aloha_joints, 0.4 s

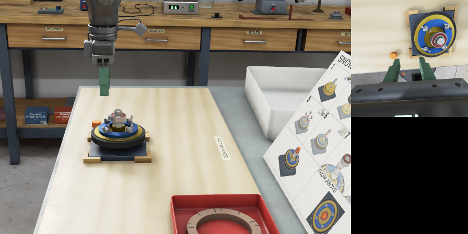R joints -18 26 92 0 62 17, 495 72 140, 0 0 -100, 2 -100 0, 41. Torso joints 436. Base. Camera 581 -1016 500, 7 93 -37, 100 -7 4
[-0.314, 0.445, 1.612, -0.004, 1.084, 0.296, 0.37, 0.436, 0.000, 0.000, 0.000]

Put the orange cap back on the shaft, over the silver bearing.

[-0.458, 0.490, 1.707, 0.002, 0.945, 0.437, 0.37, 0.436, 0.000, 0.000, 0.000]
